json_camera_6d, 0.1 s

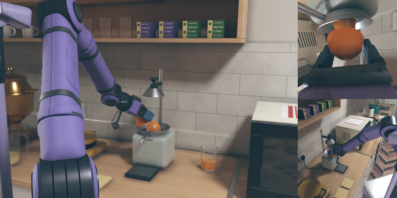R -20 68 1316, 67 45 59, -60 -14 79, 76. Camera 539, 1 -98 -18
{"arm": {"position": [-0.020, 0.068, 1.316], "rotation": [-0.438, 0.881, -0.179, -0.601, -0.139, 0.788], "gripper": 0.076}}

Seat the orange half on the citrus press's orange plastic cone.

{"arm": {"position": [-0.003, 0.073, 1.330], "rotation": [-0.431, 0.886, -0.172, -0.601, -0.139, 0.787], "gripper": 0.073}}
